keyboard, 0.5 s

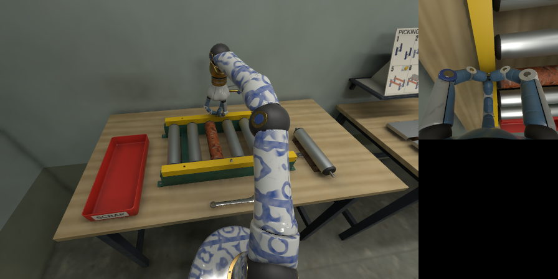R 38 454 627, 0 100 -1, -46 -1 -89, 8, tips 0 -12 132, 10 6 132, -10 6 132. Base. Camera 555, 0 70 71, 100 0 0

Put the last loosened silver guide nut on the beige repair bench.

> r2 q3 x8 thumb 0 -3 3 index 4 2 5 middle -5 2 5
